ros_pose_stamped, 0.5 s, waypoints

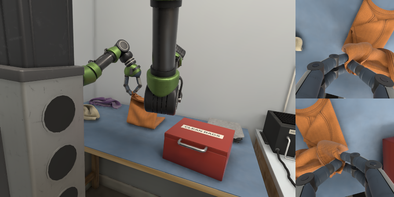R 525 -79 177, 0 0 -100, -27 -96 0, 0, tips 0 -13 144, 12 0 145, -12 1 145. L 526 77 177, -1 1 -100, 25 -97 -1, 0, tips 0 13 144, 12 -1 145, -12 -1 146. Base. Camera -326 -361 397, 90 36 -25, 39 -92 7
right_pose: {position: {x: 0.5246, y: -0.0792, z: 0.1771}, orientation: {x: -0.991, y: 0.137, z: 0.002, w: 0.001}}
right_gripper: {position: 0.0000}
right_thumb: {thumb_x: 0.0000, thumb_y: -0.0130, thumb_z: 0.1436}
right_index: {index_x: 0.0115, index_y: 0.0004, index_z: 0.1453}
right_middle: {middle_x: -0.0115, middle_y: 0.0008, middle_z: 0.1453}
left_pose: {position: {x: 0.5265, y: 0.0768, z: 0.1773}, orientation: {x: -0.992, y: -0.126, z: 0.005, w: 0.003}}
left_gripper: {position: 0.0000}
left_thumb: {thumb_x: 0.0000, thumb_y: 0.0127, thumb_z: 0.1439}
left_index: {index_x: 0.0115, index_y: -0.0011, index_z: 0.1454}
left_middle: {middle_x: -0.0115, middle_y: -0.0007, middle_z: 0.1462}
base: {forward: 0.0000, left: 0.0000, turn_left: 0.000}

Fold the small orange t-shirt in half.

right_pose: {position: {x: 0.5916, y: -0.0836, z: 0.1371}, orientation: {x: -0.991, y: 0.137, z: -0.001, w: 0.003}}
right_thumb: {thumb_x: 0.0000, thumb_y: 0.0080, thumb_z: 0.1328}
right_index: {index_x: 0.0115, index_y: -0.0158, index_z: 0.1364}
right_middle: {middle_x: -0.0115, middle_y: -0.0158, middle_z: 0.1362}
left_pose: {position: {x: 0.5934, y: 0.0724, z: 0.1373}, orientation: {x: -0.992, y: -0.126, z: 0.002, w: 0.003}}
left_gripper: {position: 0.0004}
left_thumb: {thumb_x: 0.0000, thumb_y: -0.0094, thumb_z: 0.1323}
left_index: {index_x: 0.0115, index_y: 0.0154, index_z: 0.1366}
left_middle: {middle_x: -0.0115, middle_y: 0.0174, middle_z: 0.1359}
base: {forward: -0.0004, left: -0.0002, turn_left: 0.000}
